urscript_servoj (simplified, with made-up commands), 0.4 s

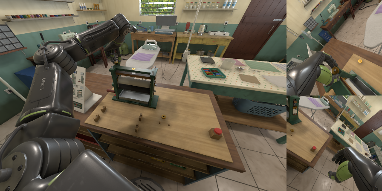R joints 138 81 -91 118 104 -93 26, 352 -328 343, 0 0 -100, 97 26 0, 34, tips 15 22 125, 21 72 125, 4 71 125, -12 72 121, -27 74 109. L joints 115 54 -98 74 62 -110 91, 526 490 279, 1 0 -100, -11 -99 0, 24, tips 15 -28 124, 23 -66 125, 6 -67 126, -10 -40 66, -21 -39 60. Torso joints 431. Base. Head 30 42. Camera 95 42 527, 64 37 -67, 50 -86 0
right: servoj([2.4164, 1.4206, -1.5958, 2.0666, 1.8141, -1.6270, 0.4550])
right: rq_move(164)
right: set_thumb([0.015, 0.022, 0.125])
right: set_index([0.021, 0.072, 0.125])
right: set_middle([0.004, 0.071, 0.125])
right: set_ring([-0.012, 0.072, 0.121])
right: set_little([-0.027, 0.074, 0.109])
left: servoj([2.0100, 0.9456, -1.7190, 1.2839, 1.0840, -1.9185, 1.5937])
left: rq_move(193)
left: set_thumb([0.015, -0.028, 0.124])
left: set_index([0.023, -0.066, 0.125])
left: set_middle([0.006, -0.067, 0.126])
left: set_ring([-0.010, -0.040, 0.066])
left: set_little([-0.021, -0.039, 0.060])
set_torso([0.431])
set_base([0.000, 0.000, 0.0000])
set_head([0.5285, 0.7327])

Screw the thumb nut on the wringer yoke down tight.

right: servoj([2.4200, 1.4212, -1.5930, 2.0660, 1.8175, -1.6312, 0.4552])
right: rq_move(165)
left: servoj([2.0306, 1.1091, -1.6750, 1.4580, 1.1184, -1.6843, 1.1699])
left: rq_move(243)
left: set_thumb([0.017, -0.050, 0.116])
left: set_index([0.022, -0.055, 0.122])
left: set_middle([0.006, -0.054, 0.120])
left: set_ring([-0.010, -0.040, 0.063])
left: set_little([-0.020, -0.039, 0.057])
set_torso([0.430])
set_base([0.000, 0.000, 0.0001])
set_head([0.5305, 0.7327])
